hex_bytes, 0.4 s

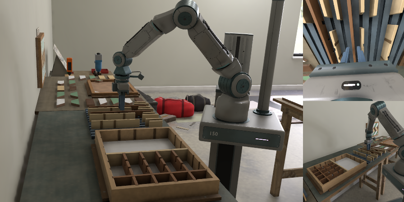R -119 437 1480, 0 100 0, 25 0 -97, 21. Base. Camera 502, 1 26 96, 100 -5 0

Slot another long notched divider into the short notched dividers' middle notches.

7F18038CC800800800CE3800800800
